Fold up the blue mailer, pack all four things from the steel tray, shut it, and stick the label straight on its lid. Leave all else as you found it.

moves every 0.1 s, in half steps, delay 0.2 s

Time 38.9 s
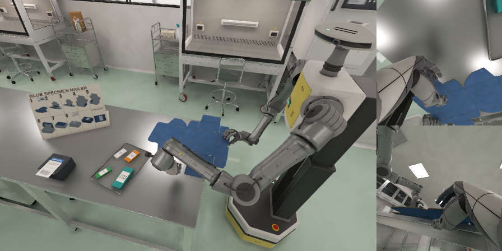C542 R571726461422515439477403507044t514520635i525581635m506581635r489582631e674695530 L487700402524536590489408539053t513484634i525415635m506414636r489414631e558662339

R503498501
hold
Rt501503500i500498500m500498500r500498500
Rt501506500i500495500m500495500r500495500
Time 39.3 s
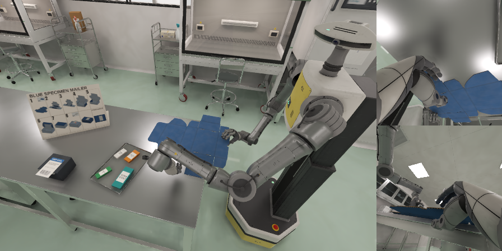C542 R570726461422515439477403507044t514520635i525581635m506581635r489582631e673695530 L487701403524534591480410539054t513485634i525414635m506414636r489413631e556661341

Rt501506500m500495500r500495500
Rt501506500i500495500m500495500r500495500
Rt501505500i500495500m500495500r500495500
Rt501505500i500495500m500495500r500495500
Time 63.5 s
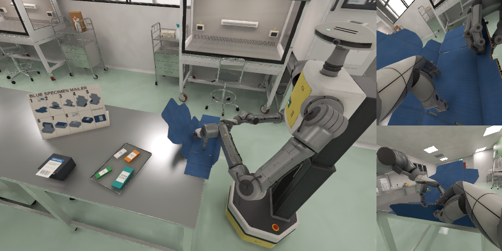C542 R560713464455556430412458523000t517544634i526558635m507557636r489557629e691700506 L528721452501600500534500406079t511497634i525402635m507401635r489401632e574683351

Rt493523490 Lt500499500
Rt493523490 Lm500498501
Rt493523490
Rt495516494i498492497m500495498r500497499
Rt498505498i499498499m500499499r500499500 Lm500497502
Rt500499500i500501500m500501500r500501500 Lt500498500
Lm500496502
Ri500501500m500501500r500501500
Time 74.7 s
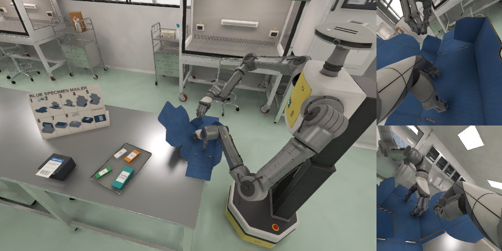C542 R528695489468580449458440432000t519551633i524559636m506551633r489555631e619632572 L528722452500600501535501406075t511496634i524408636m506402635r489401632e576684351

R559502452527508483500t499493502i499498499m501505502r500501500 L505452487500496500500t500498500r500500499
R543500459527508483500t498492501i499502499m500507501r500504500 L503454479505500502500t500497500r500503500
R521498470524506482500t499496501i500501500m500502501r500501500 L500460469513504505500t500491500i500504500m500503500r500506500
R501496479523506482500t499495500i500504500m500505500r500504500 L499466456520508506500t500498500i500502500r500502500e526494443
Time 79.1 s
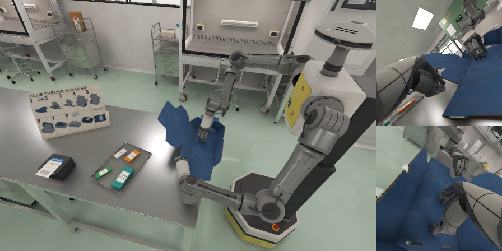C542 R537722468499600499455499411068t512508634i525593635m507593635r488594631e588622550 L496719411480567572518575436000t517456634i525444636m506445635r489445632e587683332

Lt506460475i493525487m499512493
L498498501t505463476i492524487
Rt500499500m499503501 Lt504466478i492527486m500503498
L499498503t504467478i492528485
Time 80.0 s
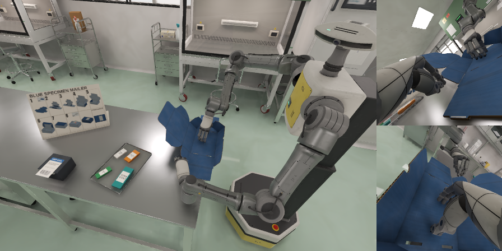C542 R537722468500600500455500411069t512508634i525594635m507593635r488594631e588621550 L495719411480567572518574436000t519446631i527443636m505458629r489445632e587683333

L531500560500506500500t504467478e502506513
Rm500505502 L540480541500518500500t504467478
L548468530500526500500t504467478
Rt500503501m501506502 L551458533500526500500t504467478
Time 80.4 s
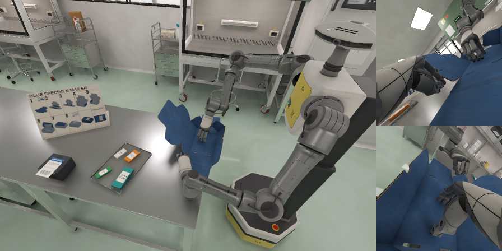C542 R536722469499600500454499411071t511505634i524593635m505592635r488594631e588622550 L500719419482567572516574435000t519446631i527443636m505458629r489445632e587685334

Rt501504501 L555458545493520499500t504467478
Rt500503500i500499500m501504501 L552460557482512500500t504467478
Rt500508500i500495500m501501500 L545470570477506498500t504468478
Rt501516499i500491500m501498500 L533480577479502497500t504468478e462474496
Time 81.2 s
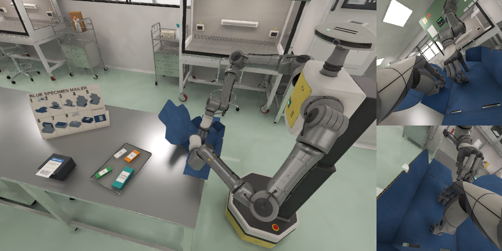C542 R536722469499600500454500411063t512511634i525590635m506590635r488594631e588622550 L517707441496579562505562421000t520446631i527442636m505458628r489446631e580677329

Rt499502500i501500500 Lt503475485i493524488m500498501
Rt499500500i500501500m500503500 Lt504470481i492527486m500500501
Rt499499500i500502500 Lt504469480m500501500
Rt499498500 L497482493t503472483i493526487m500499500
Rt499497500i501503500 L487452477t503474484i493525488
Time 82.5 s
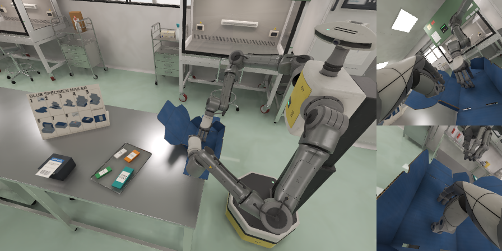C542 R536722468500600500454500411062t512513634i525592635m506591635r488594631e588621550 L516691420497574567504567426000t517457634i525440635m506442635r489438631e585670316

L489514487508482470500t500502500i500498500m500498500r500498500e510500493
L485514492507480468500t499504500i500495500m500495500r500495500
L487514491505478469500t500502500i500498500m500498500r500498500
L489514490506478471500t499505500i500495500m500495500r500495500
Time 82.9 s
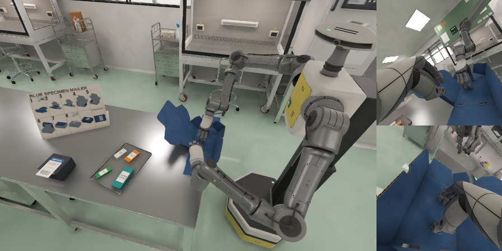C542 R536722468499600500455500411062t512513634i525592635m506591635r488594631e588621550 L517692411501569572521570432011t516463634i525436636m506436635r489435631e592671312

L489512492506478471500t500502500i500498500m500498500r500498500
L488512493508478470500t499505500i500495500m500495500r500495500
L488512493508478470500t500502500i500498500m500498500r500498500
L489514492506478471500t499505500i500495500m500496500r500496500
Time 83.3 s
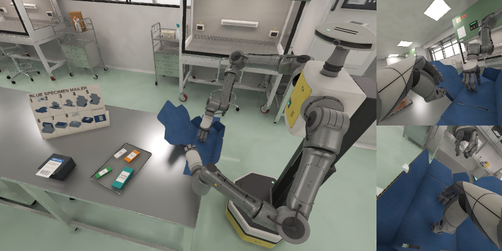C542 R536722468499600500455500411062t512513634i525592635m506591635r488594631e588621550 L514695409505565576547565441020t516467634i525432636m506431635r489431631e594670310

L489514490506478471500t500502500i500498500m500498500r500498500
L489512490506478471500t499505500i500495500m500495500r500495500e492470479
L489512492506478471500t500502500i500498500m500498500r500498500e485462478
L489512490506478471500t499505500i500496500m500496500r500496500e482460480
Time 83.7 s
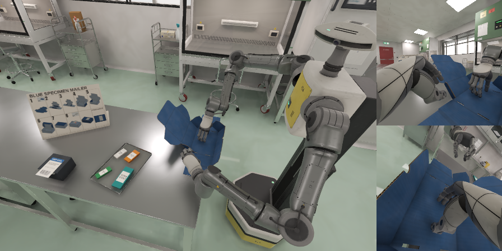C542 R536722468499600500455500411062t512513634i525592635m506591635r488594631e588621550 L511698407507559580570554454028t515471634i525427636m506427635r488427631e595668307

L488512493505478469500t500502500i500499500m500498500r500499500e474454479
L488512493505478469500t499505500i500496500m500495500r500495500
L487518500505480473500t500502500i500498500m500498500r500498500
L482528513503484479500t499504500i500495500m500496500r500495500
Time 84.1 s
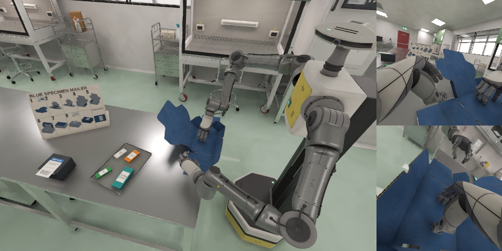C542 R536722468499600500455500411062t512513634i525592635m506591635r488594631e588621550 L508701405507553584588537469036t514476634i525423636m506423635r488423631e592659303

L474544535500488487500t499506500i500493500m500494500r500494500
L467558556t498509500i500490500m500491500r500491500
L472550553t498511500i500490500m500489500r500490500
L488524530t498511500i500490500m500489500r500489500
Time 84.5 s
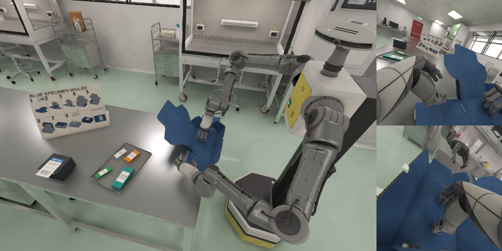C542 R536722468499600500455500411062t512513634i525592635m506591635r488594631e588621550 L504707408505549587596523482046t513480634i525418636m506418635r488417631e582653304

Lt498511500i500490500m500489500r500489500
Lt498511500i500489500m500490500r500489500
L503498501500500500500t498510499i500490500m500490500r500490500
hold
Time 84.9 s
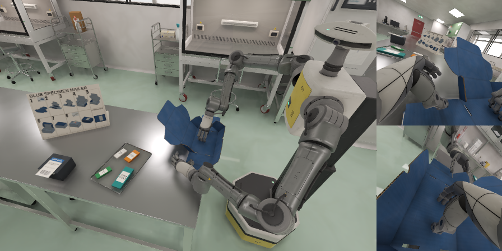C542 R536722468499600500454500411062t512513634i525592635m506591635r488594631e588621550 L500714415505550587596522482074t511494634i525404636m506404635r488403631e578659311

hold
L498508546500504500500
L496516588500508500500
L502514597500506500500
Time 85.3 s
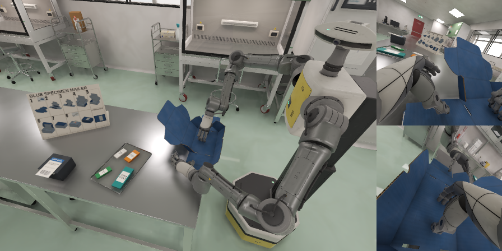C542 R536722468499600500454500411062t512513634i525592635m506591635r488594631e588621550 L500714415505550587596522482093t510504634i525394636m507394635r488393631e578659311

L511506579498504501500
L518500565
L524498555
L538498537e475482517
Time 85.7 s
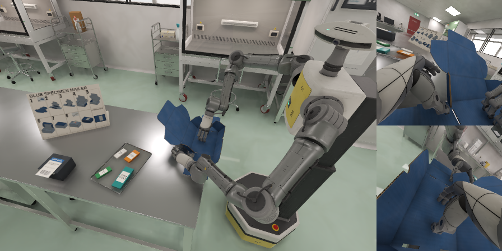C542 R536722468500600500455500411062t512513634i525592635m506591635r488594631e588621550 L500717433509549587595522478094t510504634i525394636m507394635r488393631e567658322

L551498518e495490498
L554496505
L548500503t500499501i501500500
L531510505i501502500
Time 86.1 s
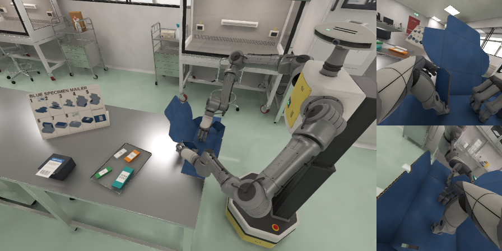C542 R536722468499600500454500411064t512512634i525592635m506591635r488594631e588622550 L508717441508550586595522478095t510505633i524394636m507394635r488393631e561654325

L513518505i501503500
L504512503
Lt500498500i500503501m500501500r500503500
Lt500494501i500505501m500502500r500506500
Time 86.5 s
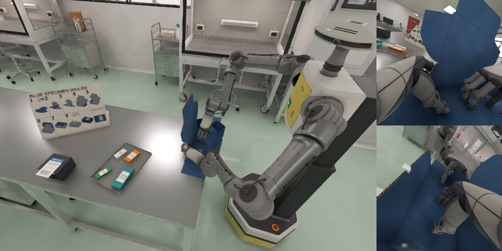C542 R536722468499600500454500411064t512512634i525592635m506591635r488594631e588622550 L514718441509550586595522478094t510504634i525393635m507394635r488393631e562654323

Lt500492501i499506501m500503500
Lt500494501i499504501m500502500
Lt500496500r500502500
Lt500498500i500501500
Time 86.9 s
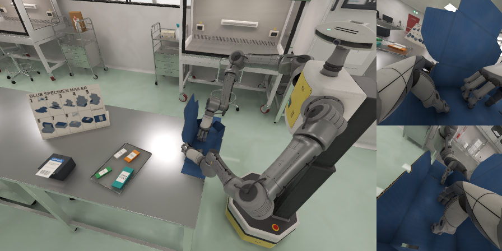C542 R536722468499600500454500411064t512512634i525592635m506591635r488594631e588622550 L514719441510550586595520477089t510502635i525397636m506396635r488399631e562654324

R508508503499502498500i500501500 Lt500499500i501500500
R512484506499508498500t499497500 Lt500499500
R514458511499518498500 Lr500501500
R510446517500528500500t499497500i500502500m501502500r500502500 Lt500499500
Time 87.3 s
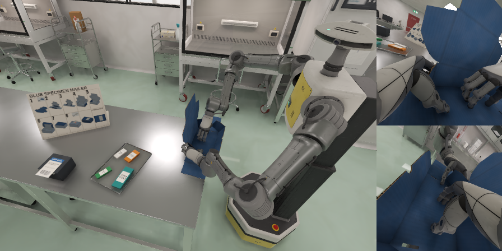C542 R536722468499600500454500411064t512512634i525593635m505592635r488594631e588622550 L514719441510550586595520477088t510502634i525398636m506396635r488400631e562654324

R508452521500534500500t500499500i500501500m500500499r500501500
R504458522498538501500t500497500i500502500m500502500r500502500 Lt499500500
R502458523498538501500t500499500m500501500r500501500e535514526
R504458522500538500500t500497500i500503500m500503500r500502500 Li500500499m500499500
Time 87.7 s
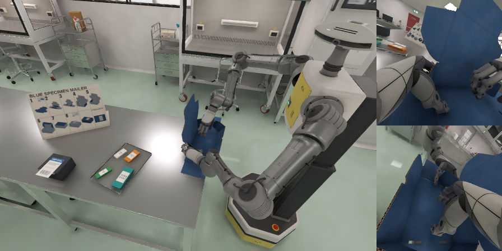C542 R538713472500600500438500422070t512508634i525594635m506594635r488595631e597625559 L514719441510550586595520477089t510502634i525397636m506396635r488401631e562653324

R503460521500538500500t500499500i500501500m500501500r500501500
R504460522500536500500t500497500i500502500m500502500r500502500 Li500499500
R504460522502536499500t500499500i500501500m500501500r500501500
R506462522503538501500t500498500i500502500m500502500r500502500
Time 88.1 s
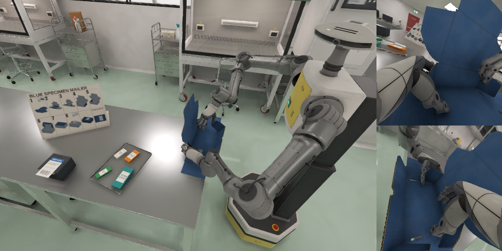C542 R539704477500600499418499443074t511506634i525596635m506596635r488597631e604627564 L514719441510550586595520477090t510502634i525397635m506396635r488401631e562654324

R513468523502536504500t500499500i500501500m500501500r500501500
R527484525502534508500t500498500i500502500m500502500r500502500
R542498527502534513500t500499500i500501500m500501500r500501500e535534512
R549504528502534514500t500498500i500502500m500502500r500502500
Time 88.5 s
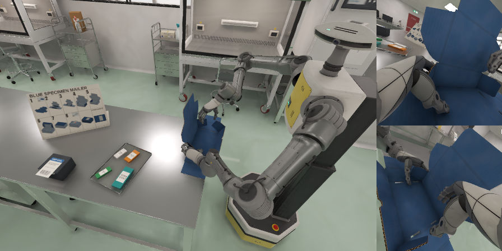C542 R540695482499600500405499469078t511504634i525598635m506598635r488599631e608629566 L514719441510550586595520477091t510502634i525395635m506396635r488401631e562654324

R551506527503534516500t500499500i500501500m500501500r500501500
R551506527503534516500t500498500i500502500m500502500r500502500
R550506525502534514500i500501500m500501500r500501500
R550508525502534514500t500498500i500502500m500502500r500502500
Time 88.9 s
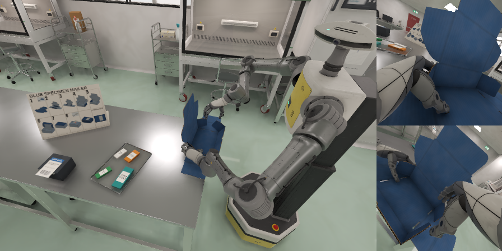C542 R549695488488599502401488495081t511503634i525600635m506600635r488600631e617638569 L514719441510550586595520477091t510502634i525395635m506396635r488401631e562654324

R550508525505534515500i500501500m500501500r500501500e528550489
R550508525505534515500t500498500i500501500m500502500r500502500e524548486
R550508525504534513500m500501500
R550508525504534513500i500501500m500502500
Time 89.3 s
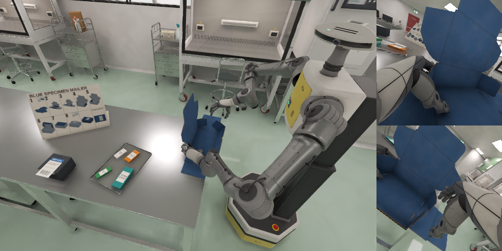C542 R559696494477597508405476520085t510501634i525602635m506601635r488602631e625649568 L514719441510550586595520477091t510502634i525395635m506396635r488401631e562654324

R549510523502534514500t500499500m500501500
R540514518499532516500e542558476
R528518513496528515500e547560473
R517514507497518508500e532540480
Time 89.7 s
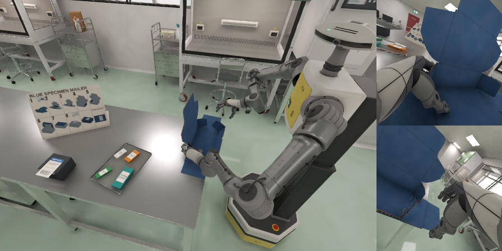C542 R569697500469594516417466544088t510499634i525603635m506603635r488603631e633660565 L514719441510550586595520477091t510502634i525395635m506396635r488401631e562654324

R507506501499506503500e510514493
R502502499
hold
hold
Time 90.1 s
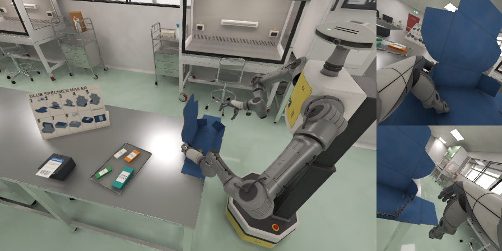C542 R573699502465592518426461555088t510499634i525603635m506603635r488603631e640668561 L514719441510550586595520477091t510502634i525395635m506396635r488401631e562654324

hold
R500500500
R498500501
hold
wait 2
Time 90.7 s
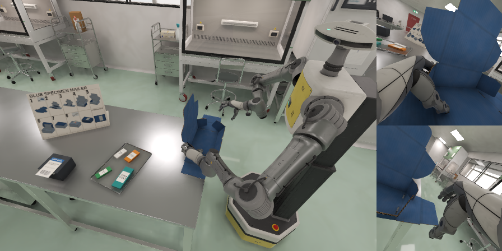C542 R573699502465592518426461555088t510499634i525603635m506603635r488603631e639668561 L514719441510550586595520477091t510502634i525395635m506396635r488401631e562654324

R505512502491512509500e534532484
R511524504484522517500e569560464
R515530504483526519500e582568454
R513530505482528522500e583564447
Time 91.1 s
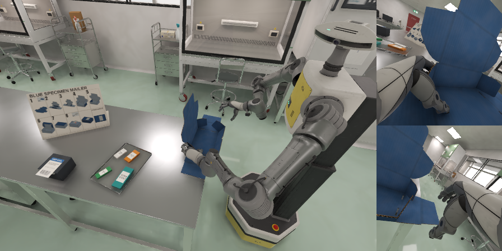C542 R573701502462591516431461561088t510499634i525603635m506603635r488603631e642670560 L514719441510550586595520477091t510503634i525395635m506396635r488401631e562654324

R512530503482528522500e585558441
R512530503481526520500e582552436
R513532505483526519500e572544438
R513530505484526521500e554532450
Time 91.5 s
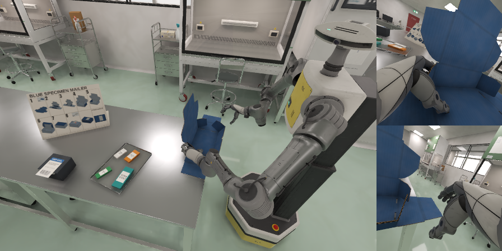C542 R575707503452587512451462579088t510499634i525603635m506603635r488603631e660684548 L514719441510550586595520477091t510502634i525395635m506396635r488401631e562654324

R512530503482526522500e536522460
R512530503481528520500e528520462
R511530504483528519500
R510530502483526519500e536520450
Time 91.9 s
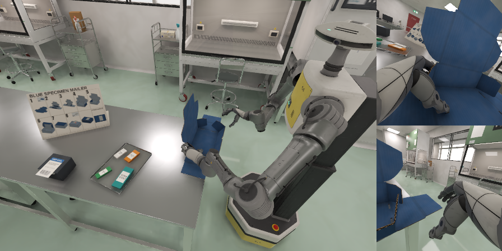C542 R578714504442580511474468591088t510499634i525603635m506603635r488603631e673691537 L514719441510550586595520477091t510502634i525395635m506396635r488401631e562654324

R512530501481526520500e544522439
R512528503481526520500e536518445
R512530503483526519500e529516446
R512530501483526519500e534516433
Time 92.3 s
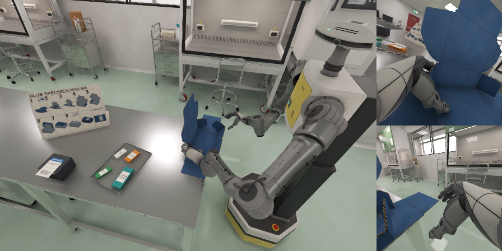C542 R579720504433573513497480598088t510499634i525603635m506603635r488603631e681696526 L514719441510550586595520477091t510502634i525395635m506396635r488401631e562654324

R512530501481528520500e529514435
R512530503481528520500e519510447
R510530502483526519500e523508438
R508528503483524519500e521508432
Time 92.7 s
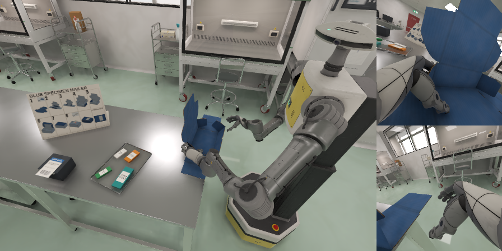C542 R581726505425564518519495598088t510499634i525603635m506603635r488603631e688699513 L514719441510550586595520477090t510502634i525395635m506396635r488401631e562654324

R492522506487520515500e504508443
R472514511491514509500
R454506515495508504500
R444502518
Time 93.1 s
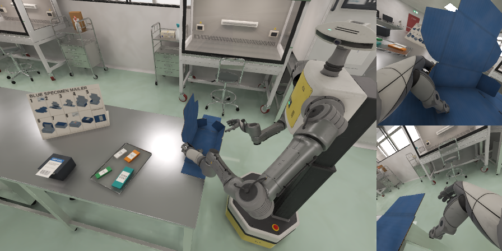C542 R580732506421557524535509593088t510499634i525603635m506603635r488603631e691701500 L514719441510550586595520477090t510502634i525395635m506396635r488401631e562654324

R444500518
R452498516e456506510
R472498511
hold
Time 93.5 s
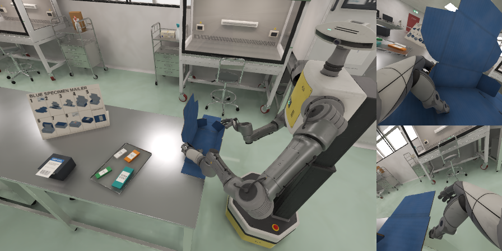C542 R569733510421556525537511592088t510499634i525603635m506603635r488603631e681703498 L514719441510550586595520477091t510502634i525395636m506396635r488401631e562654324

hold
hold
R499472507506492499500
R495446513512482497500
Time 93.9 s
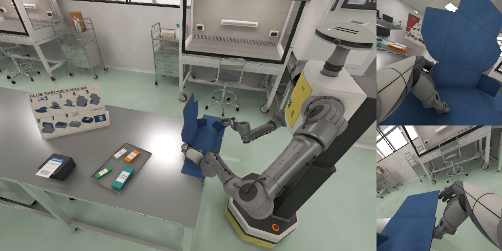C542 R566732511421556525537511592088t510499634i525603635m506603635r488603631e677703499 L514719441510550586595520477091t510502634i525395636m506396635r488401631e562654324

R492442511518476496500
R487450504521474497500e496492551
R485458501522476496500t500501500e492490553
R485462496524476495500
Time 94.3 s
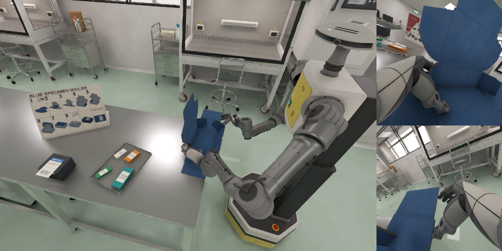C542 R565723512420556520524500597088t510499634i525603635m506603635r488603631e679702505 L514718441510550586595520477090t510502634i524395635m506396635r488401631e562654324

R485464492524474495500
R484468490522476496500
R483470488523476498500t500499500
R484470485523476498500t500498500
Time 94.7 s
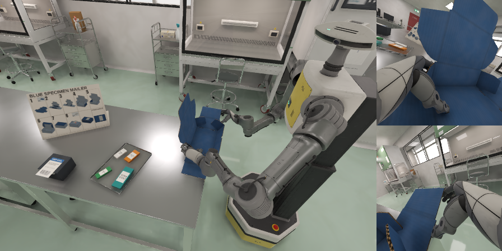C542 R561715511419556515504480598087t510500634i525603635m506603635r488603631e677700516 L514718441510549586596519478093t510502634i523390634m506396635r488401631e561653324

R486472485522476496500
R486474485524476495500t500499500e481486543
R485478483524478495500e478486542
R484478481524478495500
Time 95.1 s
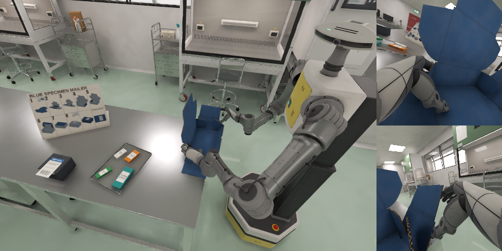C542 R557709508418556511486461591089t510498634i525603635m506603635r488603631e675697524 L514719441510550586595520477089t510500634i524394635m506396635r488401631e562654324

R485478478526478494500
R485478478526478494500t500501500
R484480477526478494500
R484482477526478494500t500502500
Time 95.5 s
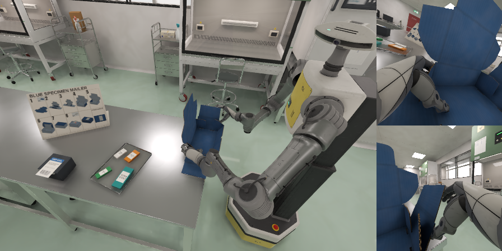C542 R554705503419558509469445578090t510497634i525603635m506603635r488603631e670694532 L514719441510550586595520477089t510500634i524394635m506396635r488401631e562654324

R486484471526478494500t500503501e472482529
R485484469526478494500
R485488469526478494500t501504501
R488488470524480495500
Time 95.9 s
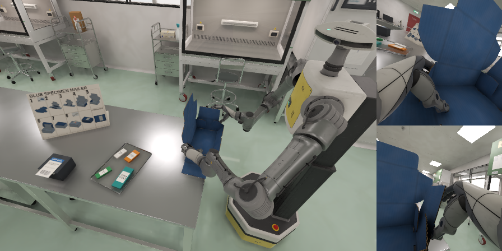C542 R551701497420560508455432558090t510497634i525603635m506603635r488603631e665691538 L514719441510550586595520477089t510500634i524395635m506396635r488401631e562654324

R493490481514488498500
R499498494504496498500
hold
hold
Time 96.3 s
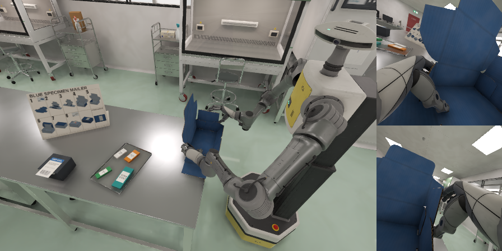C542 R548699492421561508447426542087t510500634i525603635m506603635r488603631e660688542 L514719441510550586595520477089t510500634i525395635m506396635r488401631e562654324

R491500495508500489500
R480502492516500479500t500499500i500501500m500501500r500501500
R481504487519500475500e457504490
R491504486516498474500t500499500i500502500m500501500r500502500
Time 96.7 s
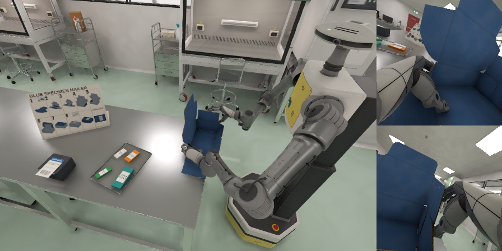C542 R547700492425565510443428538087t510500634i525603635m506603635r488603631e659689542 L514719441510550586595521477089t510500634i525395635m506396635r488401631e562654324

R516504488509492478500t499496500i500504500m500504500r500505500
R541506489501486484500t500497500i500502500m500502500r500502500
R554506487498490492500t499495499i500503500m500503500r500503500
R556506486499496498500e534498506
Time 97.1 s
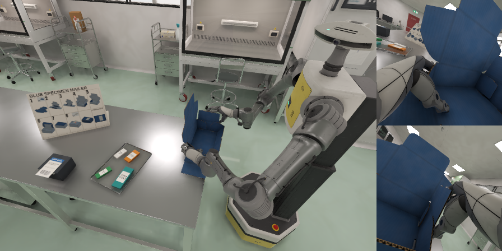C542 R548701490436576513429436528094t510497634i525607635m506606635r488607631e654688542 L514719441510550586595520477089t510501634i525395636m506396635r488401631e562654324

R555506485501500502500t500499500e533502500
R550508485
R531506490
Ri501499501
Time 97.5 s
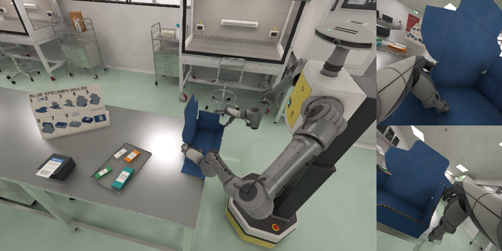C542 R560703486437577511427437526099t509493634i525609635m506608635r488609632e662687544 L514719441510550586595520477089t510500634i525395635m506396635r488401631e562654324

hold
R500498500
R501498497500502500500
R502500490500516500500i500499500
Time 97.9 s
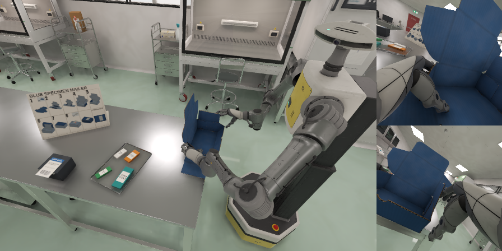C542 R563703486437577511427437526099t509494634i525609636m506608635r488609632e665688543 L514719441510550586595520477089t510500634i525395636m506396635r488401631e562654324

R503500483500528500500
R500502478499534498500i501499500e480546412
R496500478500536496500t500501500i501498500r500499500
R488498484499530498500t500504501i500498501m500499500
